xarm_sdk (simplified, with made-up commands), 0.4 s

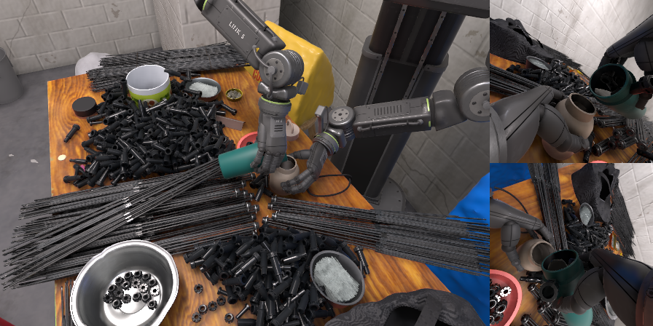R 387 -245 124, -1 -44 -90, 73 61 -31, 53, tips 16 6 105, 17 71 105, 3 72 105, -11 70 102, -23 63 91. L 356 -199 50, 47 -81 -35, -87 -50 0, 59, tips 13 -4 104, 18 -75 105, 4 -77 105, -10 -77 102, -23 -74 92. Camera 872 -88 703, -60 -24 -76, -38 92 1
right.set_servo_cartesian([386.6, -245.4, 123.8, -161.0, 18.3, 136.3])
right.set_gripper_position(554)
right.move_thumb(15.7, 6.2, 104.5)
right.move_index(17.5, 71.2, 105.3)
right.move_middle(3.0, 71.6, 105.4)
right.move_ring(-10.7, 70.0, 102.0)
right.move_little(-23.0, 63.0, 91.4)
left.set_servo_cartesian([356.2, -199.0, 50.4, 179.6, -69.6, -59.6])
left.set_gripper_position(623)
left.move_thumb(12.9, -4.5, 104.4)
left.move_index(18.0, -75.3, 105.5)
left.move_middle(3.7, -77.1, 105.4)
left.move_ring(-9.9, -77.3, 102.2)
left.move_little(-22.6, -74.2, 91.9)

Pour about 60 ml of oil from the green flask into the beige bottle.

right.set_servo_cartesian([386.6, -244.5, 124.1, -160.0, 22.7, 136.6])
right.set_gripper_position(402)
right.move_thumb(17.4, 57.3, 85.4)
right.move_index(16.7, 40.8, 98.2)
right.move_middle(3.9, 53.0, 101.2)
right.move_ring(-10.4, 64.0, 102.0)
right.move_little(-23.0, 63.6, 91.4)
left.set_servo_cartesian([356.4, -198.7, 49.8, 179.3, -69.8, -59.4])
left.set_gripper_position(465)
left.move_thumb(14.4, -52.4, 89.4)
left.move_index(16.7, -49.0, 102.5)
left.move_middle(3.4, -61.2, 103.4)
left.move_ring(-8.9, -69.3, 102.3)
left.move_little(-22.6, -72.8, 92.3)
